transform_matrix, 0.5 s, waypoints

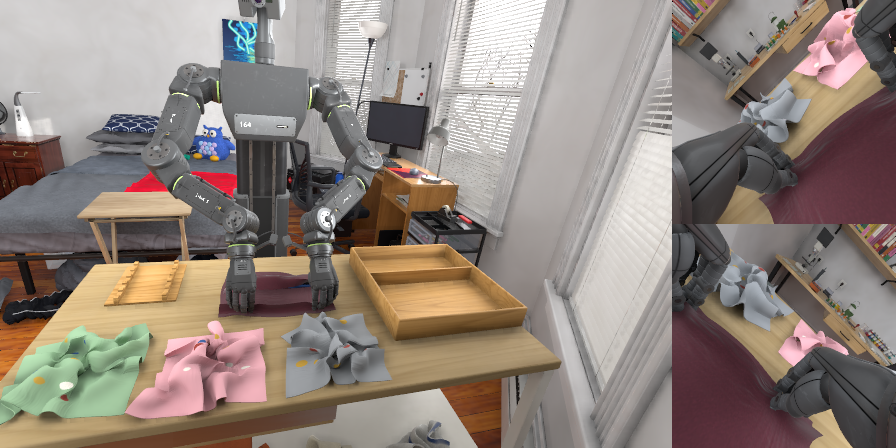R 598 -66 13, -1 0 -100, 100 0 -1, 0, tips 13 32 105, 18 43 106, 3 41 106, -11 38 102, -23 40 92. L 608 93 13, -1 0 -100, -100 0 1, 0, tips 13 -32 105, 18 -44 106, 4 -41 106, -11 -38 102, -23 -40 92. Base. Camera 1273 -71 499, -89 26 -37, 25 96 8
right matrix: -0.005 1.000 -0.012 0.598 1.000 0.005 0.000 -0.066 0.000 -0.012 -1.000 0.013; gripper: 0.000; thumb: 0.013 0.032 0.105; index: 0.018 0.043 0.106; middle: 0.003 0.041 0.106; ring: -0.011 0.038 0.102; little: -0.023 0.040 0.092
left matrix: -0.002 -1.000 -0.011 0.608 -1.000 0.002 0.005 0.093 -0.005 0.011 -1.000 0.013; gripper: 0.000; thumb: 0.013 -0.032 0.105; index: 0.018 -0.044 0.106; middle: 0.004 -0.041 0.106; ring: -0.011 -0.038 0.102; little: -0.023 -0.040 0.092
base: 0.000 0.000 0.000

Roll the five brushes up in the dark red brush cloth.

right matrix: 0.002 1.000 0.003 0.595 1.000 -0.002 -0.001 -0.068 0.000 0.003 -1.000 0.036; thumb: 0.019 0.075 0.077; index: 0.015 0.018 0.092; middle: 0.005 0.027 0.098; little: -0.023 0.041 0.092
left matrix: -0.002 -1.000 0.004 0.603 -1.000 0.002 0.006 0.094 -0.006 -0.004 -1.000 0.037; thumb: 0.019 -0.074 0.077; index: 0.015 -0.020 0.093; middle: 0.005 -0.027 0.098; little: -0.023 -0.041 0.092
